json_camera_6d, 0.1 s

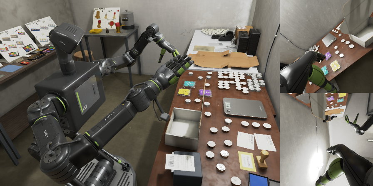R 173 -105 686, 72 -61 -33, 26 -21 94, 96, tips 15 -12 123, 21 106 124, 4 106 125, -13 107 122, -28 104 102. L 182 -196 1253, 8 84 53, -92 -14 35, 96, tips 15 12 123, 21 -106 124, 4 -106 125, -13 -107 122, -28 -104 102. Base. Camera 761, -8 -84 -54
{"right": {"position": [0.173, -0.105, 0.686], "rotation": [0.643, 0.766, -0.010, 0.262, -0.208, 0.942], "gripper": 0.096, "thumb": [0.015, -0.012, 0.123], "index": [0.021, 0.106, 0.124], "middle": [0.004, 0.106, 0.125], "ring": [-0.013, 0.107, 0.122], "little": [-0.028, 0.104, 0.102]}, "left": {"position": [0.182, -0.196, 1.253], "rotation": [-0.374, 0.520, -0.767, -0.924, -0.141, 0.355], "gripper": 0.096, "thumb": [0.015, 0.012, 0.123], "index": [0.021, -0.106, 0.124], "middle": [0.004, -0.106, 0.125], "ring": [-0.013, -0.107, 0.122], "little": [-0.028, -0.104, 0.102]}, "base": [0.000, 0.000, 0.000]}

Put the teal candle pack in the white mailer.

{"right": {"position": [0.172, -0.105, 0.685], "rotation": [0.644, 0.765, -0.009, 0.262, -0.210, 0.942], "gripper": 0.096, "thumb": [0.015, -0.012, 0.123], "index": [0.021, 0.106, 0.124], "middle": [0.004, 0.106, 0.125], "ring": [-0.013, 0.107, 0.122], "little": [-0.028, 0.104, 0.102]}, "left": {"position": [0.182, -0.196, 1.253], "rotation": [-0.375, 0.521, -0.767, -0.924, -0.142, 0.355], "gripper": 0.096, "thumb": [0.015, 0.012, 0.123], "index": [0.021, -0.106, 0.124], "middle": [0.004, -0.106, 0.125], "ring": [-0.013, -0.107, 0.122], "little": [-0.028, -0.104, 0.102]}, "base": [-0.011, 0.049, -0.009]}
